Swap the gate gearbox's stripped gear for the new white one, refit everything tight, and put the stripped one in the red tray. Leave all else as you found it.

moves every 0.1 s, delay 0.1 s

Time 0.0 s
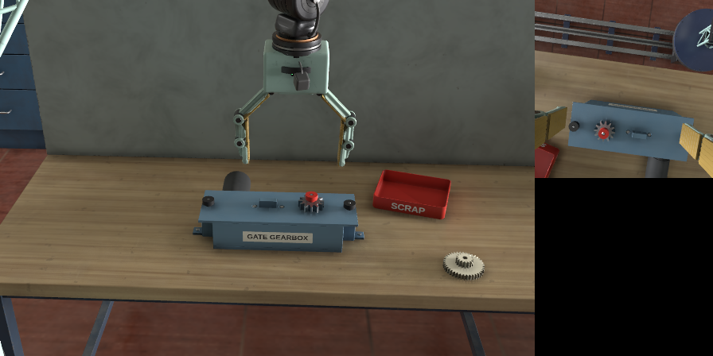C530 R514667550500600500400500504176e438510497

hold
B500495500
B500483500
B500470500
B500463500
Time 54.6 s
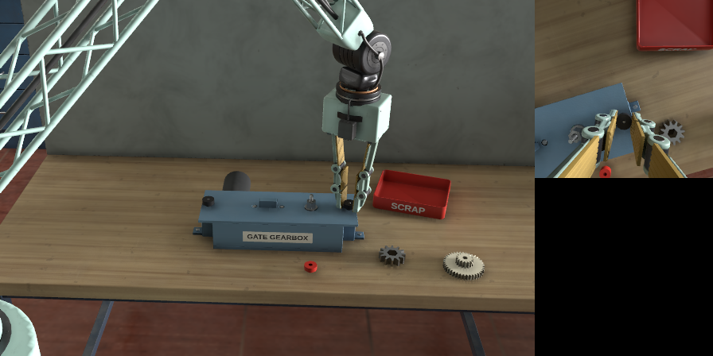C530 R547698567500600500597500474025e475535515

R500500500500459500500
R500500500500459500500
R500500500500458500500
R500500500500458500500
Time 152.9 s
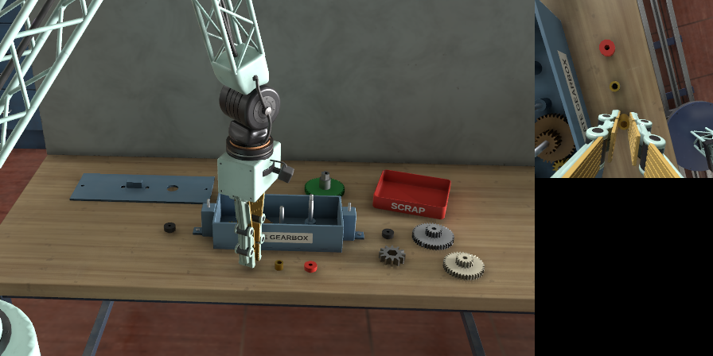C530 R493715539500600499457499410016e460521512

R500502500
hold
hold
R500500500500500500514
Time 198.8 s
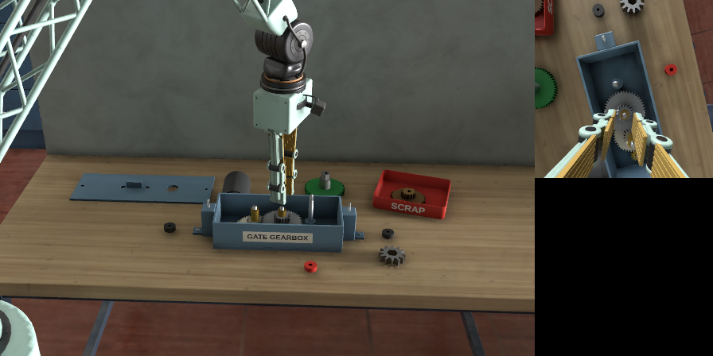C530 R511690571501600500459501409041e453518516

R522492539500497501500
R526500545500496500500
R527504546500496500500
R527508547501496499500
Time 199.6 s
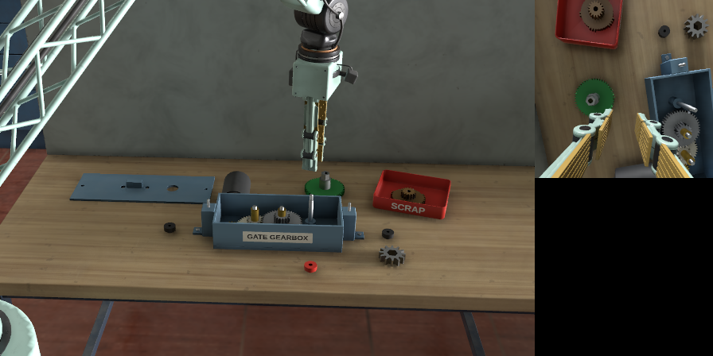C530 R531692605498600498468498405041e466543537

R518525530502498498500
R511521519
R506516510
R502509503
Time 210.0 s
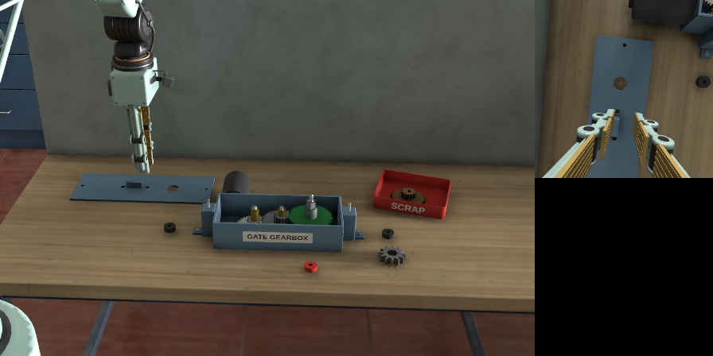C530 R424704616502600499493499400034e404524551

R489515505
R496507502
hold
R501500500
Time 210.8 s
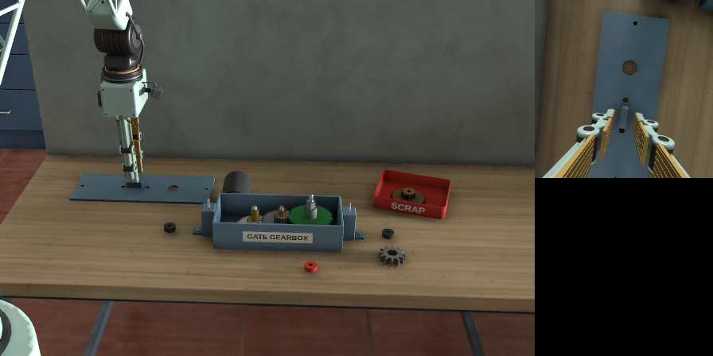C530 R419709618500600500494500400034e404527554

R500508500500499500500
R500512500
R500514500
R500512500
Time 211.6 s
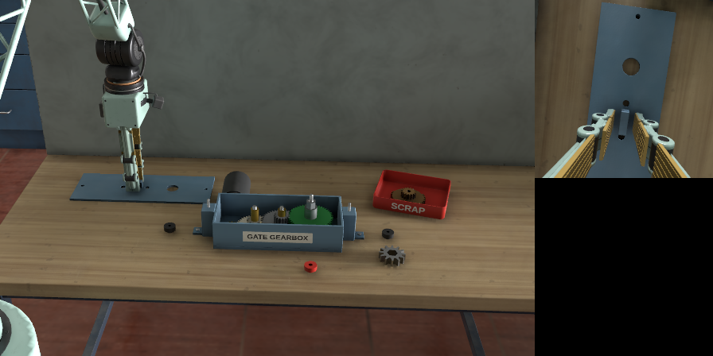C530 R419716618500600500495500400034e405531558

R500500500500500500474
R500500500
hold
hold
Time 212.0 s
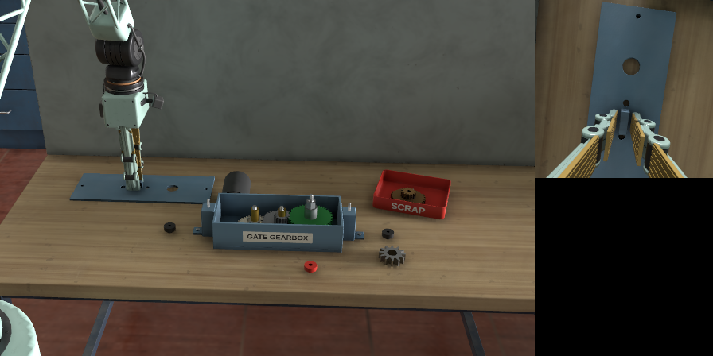C530 R419716618500600500495500400014e405531558

hold
hold
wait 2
R500493500
R500485500
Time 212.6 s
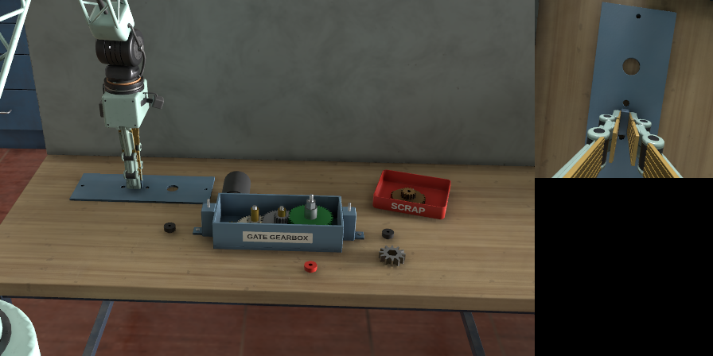C530 R419715618500600500495500400013e405530557

R500470500
R500457501
R500451500
R502453499
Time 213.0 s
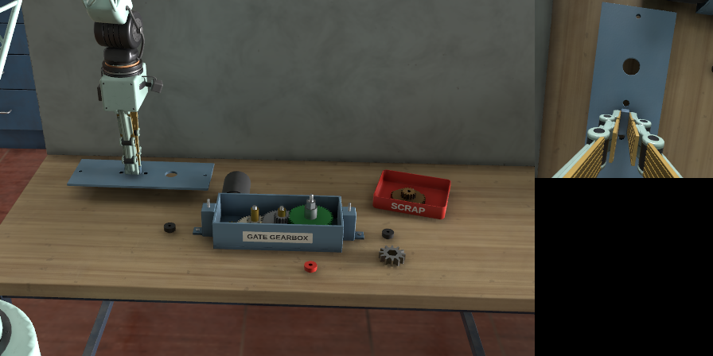C530 R419700618500600500495500400013e403522549

R511459494
R523465487
R536471480
R544477475500500500500
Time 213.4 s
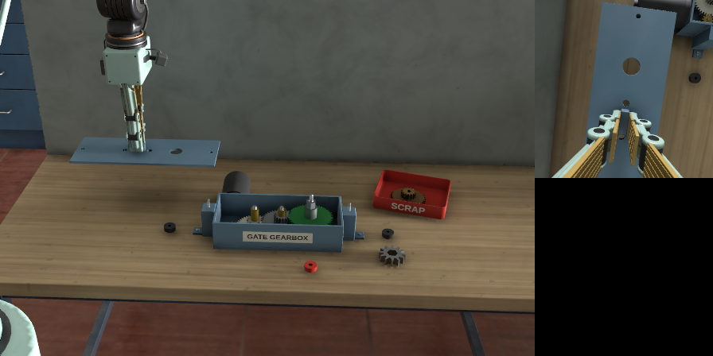C530 R430685612499600500495500400013e406513537

R548482472
R549485471
R550488470
R550489470
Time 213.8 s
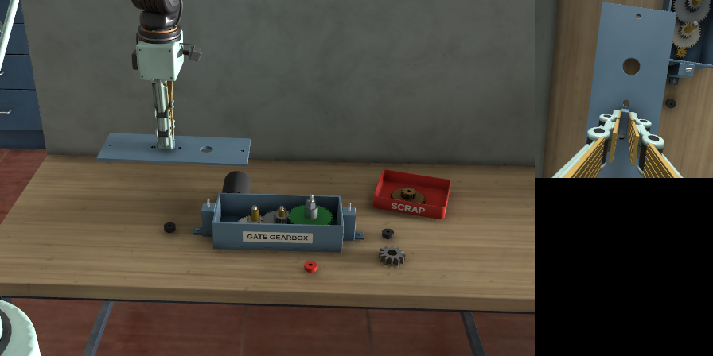C530 R448680601498600501495501400013e416509527

R550492470
R550493471
R550495471
R551496471
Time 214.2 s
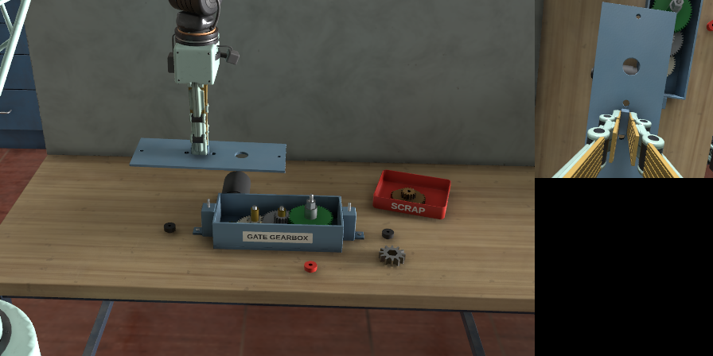C530 R472677587498600501495501400013e426508519

R551498471
R551501470
R550505470499500498500
R547510472
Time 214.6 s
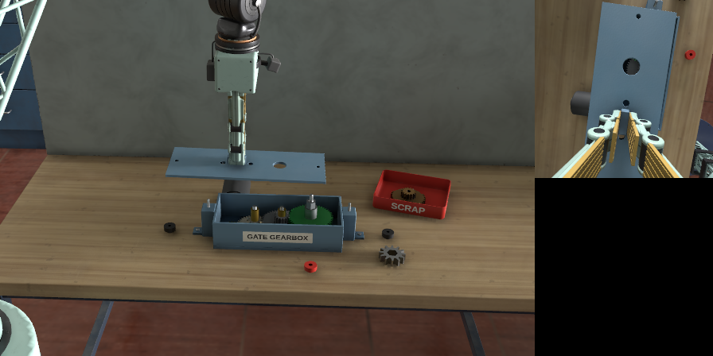C530 R493679575498600501496501400013e437509513

R538517478
R526522485
R513523493
R504519498
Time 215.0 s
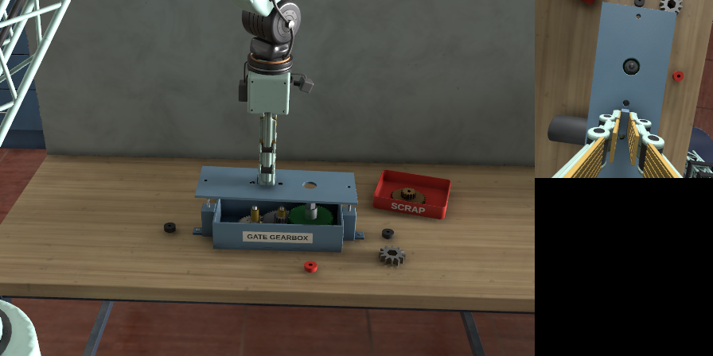C530 R502687569498600500495500400013e447514513

R500514501
R499510501
R499505500
hold
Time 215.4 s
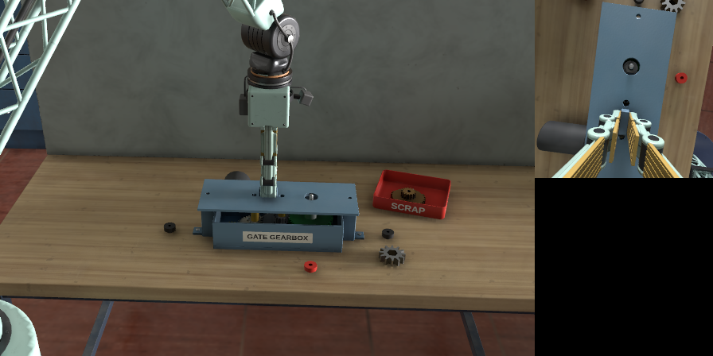C530 R502692569500600500496500400013e449517516

hold
hold
R500501500
R501503500
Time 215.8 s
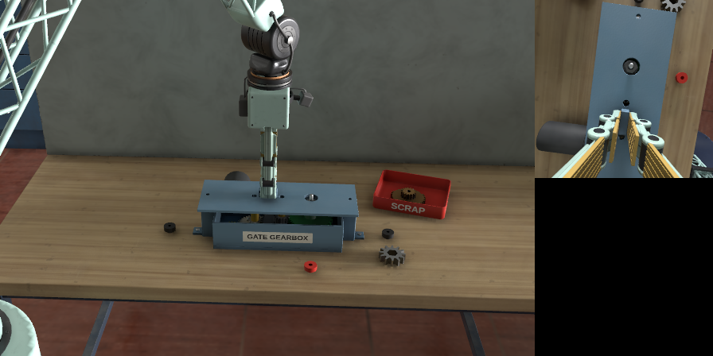C530 R502693569500600500495500400013e449517516

R501505500
R500504500
R499502500500500499500
hold
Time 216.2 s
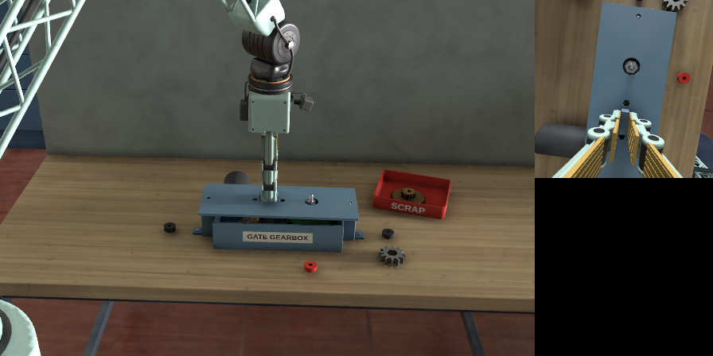C530 R502695569500600500495500400013e450518517

hold
hold
R500503500
R500508500
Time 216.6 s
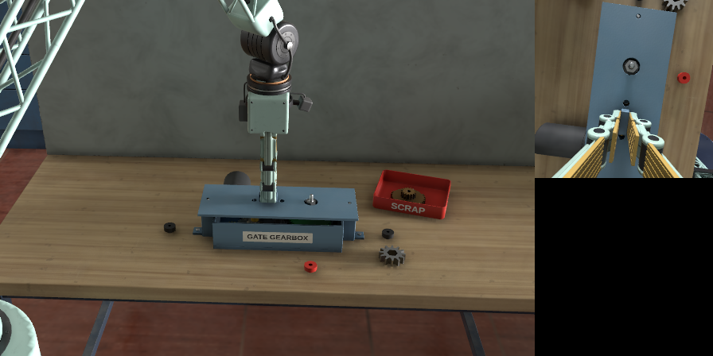C530 R502695569500600500495500400013e451518517

R500510500
R500507500
hold
hold
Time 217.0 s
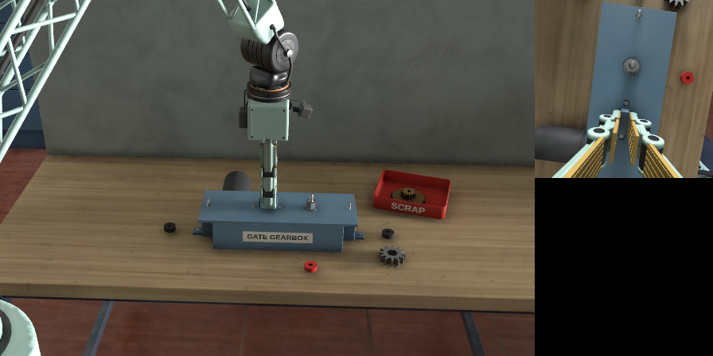C530 R502699569500600500496500400013e452520519

R500502500500500500520
hold
hold
hold
hold
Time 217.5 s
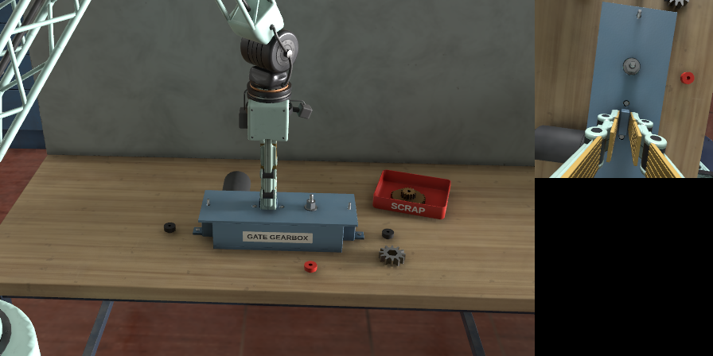C530 R502699569500600500496500400032e452520519

hold
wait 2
R500494500
R500485500
R499473500
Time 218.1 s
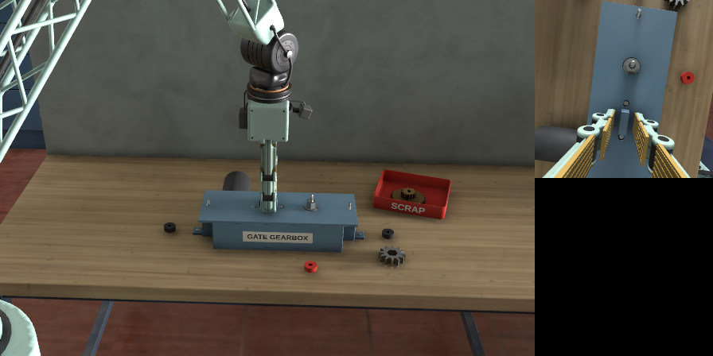C530 R502697569500600500496500400034e451519518

R497466500500499500506
R486468500500496500500
R472477501500492500500
R456489502499487501500
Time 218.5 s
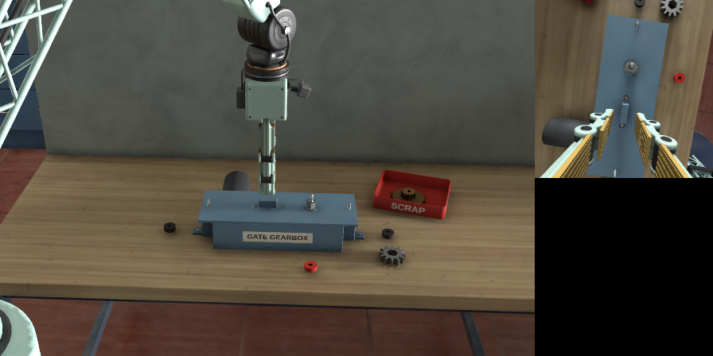C530 R499685569501600501499501400040e442511512

R447498503499484501500
R443505503500483501500
R443511502500483501500
R445517502500483501500
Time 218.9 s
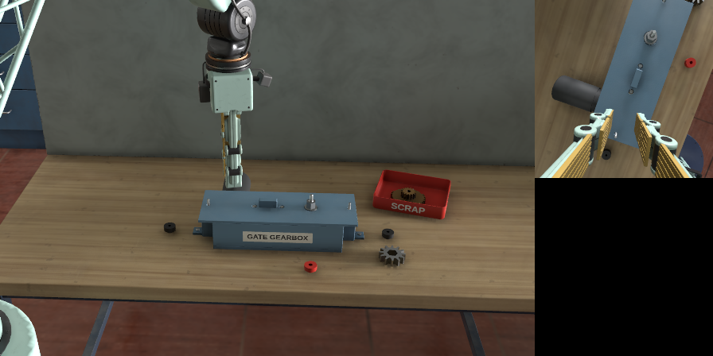C530 R477685570501600500522500402040e430506513

R447523503499483502500
R451530503499483502500
R456536502500483502500
R467541501501486502500
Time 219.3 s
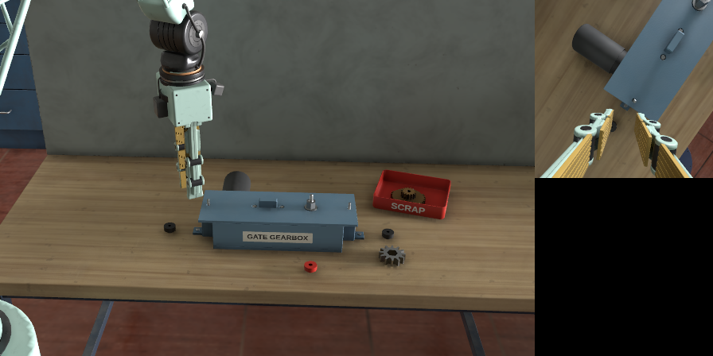C530 R455695571502600499545499411040e423509523

R478541500501489502500
R488533501500494502500
R494521500
R498510500
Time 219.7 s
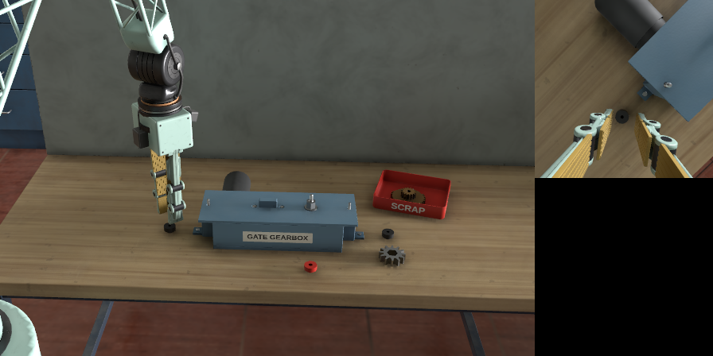C530 R447710572501600499557499418040e425516533

hold
hold
hold
R500503500
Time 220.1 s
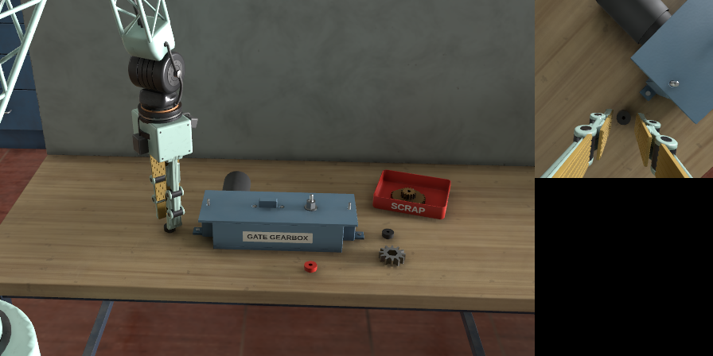C530 R447711572500600500556500417040e426517534

R500506500
R500510500
R500512500500501500500
R500511500
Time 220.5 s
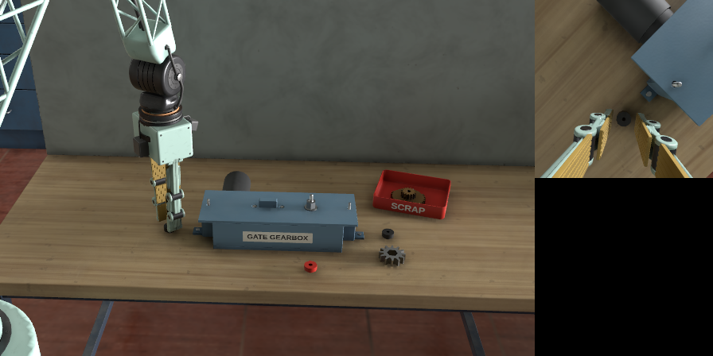C530 R447715572500600500556500417040e427520536

R500508501
hold
R500501500
hold
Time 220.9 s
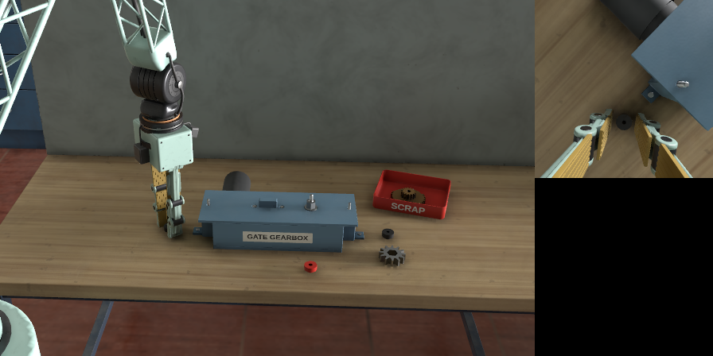C530 R447717572500600500556500417040e428521538

R500500500500500500483
hold
hold
hold
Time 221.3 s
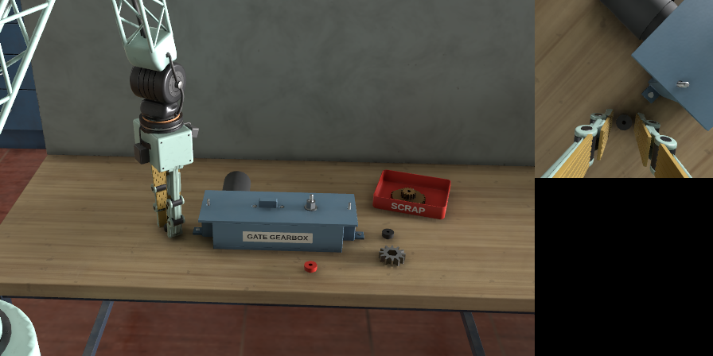C530 R447717572500600500556500417026e428521538

hold
hold
R500500500500500500496
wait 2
R500494500
R501487500
R502477499500499500500
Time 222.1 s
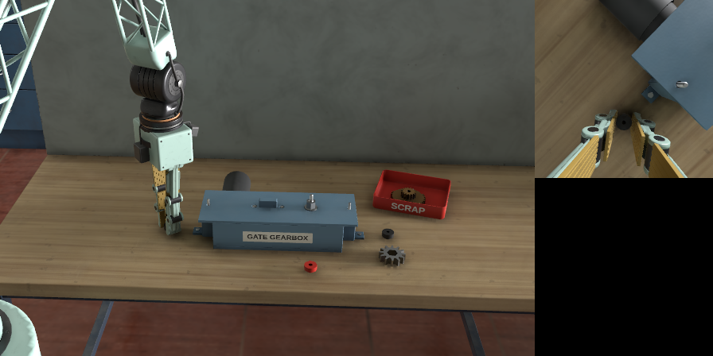C530 R447715572500600500556500417025e427519536

R506469500500498500500
R514460499500497500500
R524456499500496500500
R534460498499496501500
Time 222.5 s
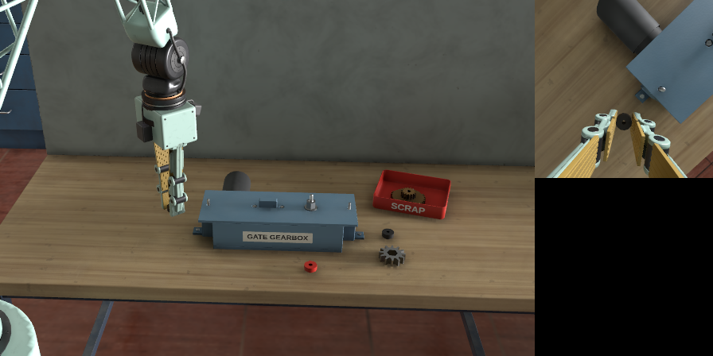C530 R454697571500600501560501420025e424510524

R539468498499496500500
R538482498499497500500
R532495498499498499500
R520507500
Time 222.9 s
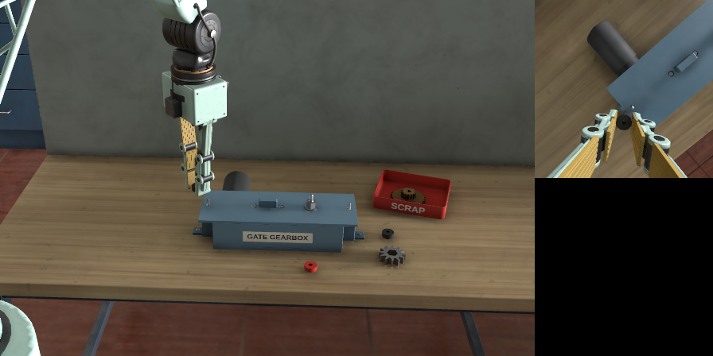C530 R467690570499600500563501422025e430508517

R509512500
R502509500
hold
hold
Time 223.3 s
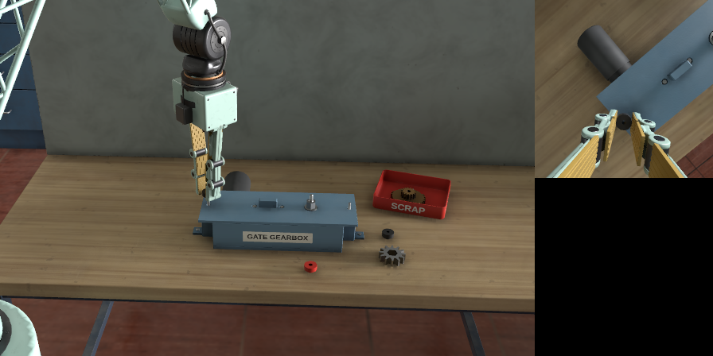C530 R469693570500600499563500422025e432510519

hold
R500503500
R500506500
R501508501
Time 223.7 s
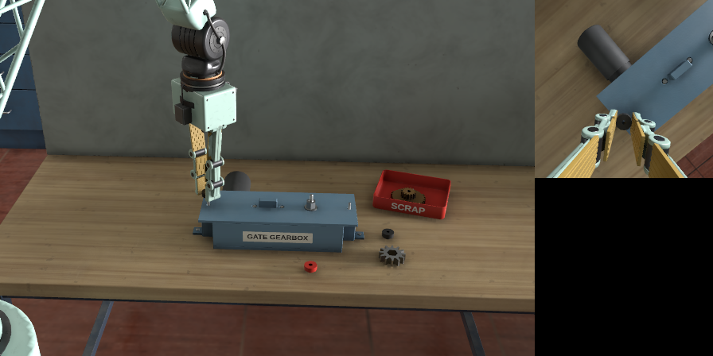C530 R469694570500600499563500422025e432510519

R500509500
R500509500
R500508500
R500504500
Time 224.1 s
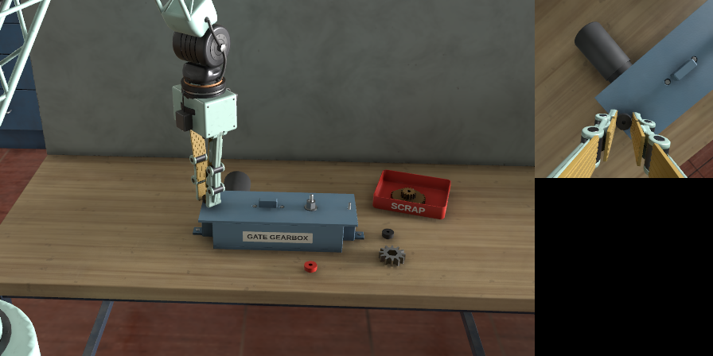C530 R469698571500600499563500422025e434512522

hold
hold
R500501500501510500490
R500501500501521500490
